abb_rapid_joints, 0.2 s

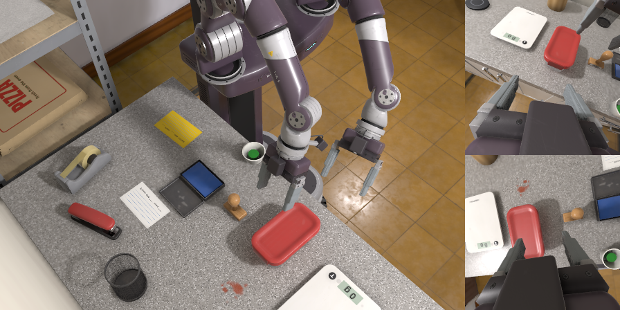R joints 11 10 35 92 -38 41 109, 444 -355 142, 7 -42 -91, -100 1 -7, 77. L joints -28 27 58 43 72 37 -104, 519 -194 108, 19 -74 -64, -97 -24 0, 94. Torso joints 761. Camera 912 -818 1233, -46 35 -82, 66 75 -6
T_ROB_R: MoveAbsJ [11.1,9.6,35.2,91.9,-37.7,40.6,108.7], vmax, fine, tool0;
T_ROB_R: g_MoveTo 77.1;
T_ROB_L: MoveAbsJ [-27.5,27.3,58.0,43.2,72.2,36.9,-104.2], vmax, fine, tool0;
T_ROB_L: g_MoveTo 93.8;
Set_torso [761.2];

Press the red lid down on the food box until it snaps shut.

T_ROB_R: MoveAbsJ [9.5,-0.5,35.8,100.5,-36.7,42.2,109.1], vmax, fine, tool0;
T_ROB_R: g_MoveTo 94.0;
